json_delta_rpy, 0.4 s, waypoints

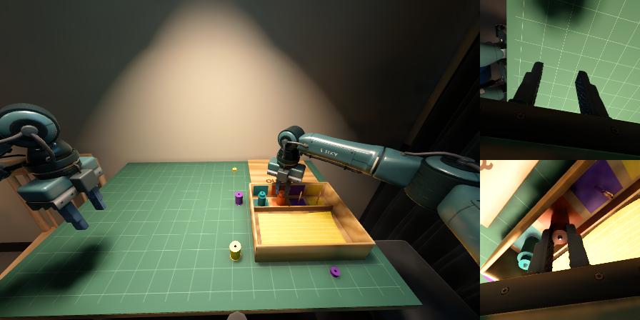R 548 -158 866, 0 0 -100, -50 -87 0, 19. L 373 335 966, -1 0 -100, 100 1 -1, 44. Base. Head -1 31. Camera 119 -1 1259, 86 -1 -52, -2 -100 0

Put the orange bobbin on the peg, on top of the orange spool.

{"right": {"position": {"x": 0.0, "y": 0.0, "z": -4.0}, "rotation": {"roll": 0.1, "pitch": -0.1, "yaw": -0.1}, "grip": 0.14}, "left": {"position": {"x": 0.0, "y": 0.4, "z": 0.0}, "rotation": {"roll": -0.1, "pitch": 0.5, "yaw": 0.0}}, "base": {"forward": 0.0, "left": -0.1, "turn_left": 0.0}}
